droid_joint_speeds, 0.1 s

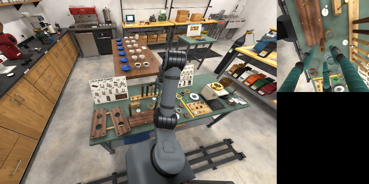R joints 14 7 25 115 -12 44 26, 527 -162 282, 2 -1 -100, 84 54 1, 56. Torso joints 874. Base. Camera 17 150 947, 66 -16 -73, -23 -97 0

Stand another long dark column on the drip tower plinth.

[-0.01, -0.22, 0.25, -0.55, -0.13, 0.35, -0.54, 0.56, 0.000, 0.000, 0.000, 0.00]
